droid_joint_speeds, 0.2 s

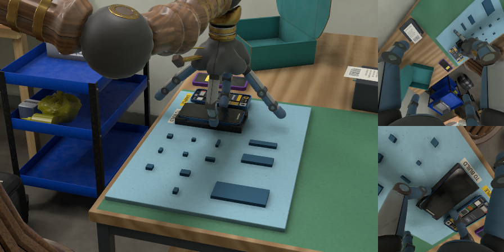R joints 10 74 -91 92 74 -89 -4, 613 129 40, 0 0 -100, 7 100 0, 73, tips 0 -46 178, 146 0 157, 0 46 179, -144 0 160. L joints -38 110 78 81 -109 -104 42, 738 285 449, 0 0 -100, 0 -100 0, 195, tips 0 110 179, 110 0 179, 0 -110 179, -110 0 179. Torso joints 337. Camera 794 -1040 629, -19 86 -47, 98 22 1

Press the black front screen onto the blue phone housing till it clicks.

[0.00, 0.00, 0.00, 0.00, 0.00, 0.00, 0.00, 0.62, 0.000, 0.000, 0.000, 0.000, 0.000, 0.000, 0.000, 0.000, 0.000, 0.000, 0.000, 0.000, 0.00, 0.00, 0.00, 0.00, 0.00, 0.00, 0.00, 0.00, 0.000, 0.000, 0.000, 0.000, 0.000, 0.000, 0.000, 0.000, 0.000, 0.000, 0.000, 0.000, 0.000]
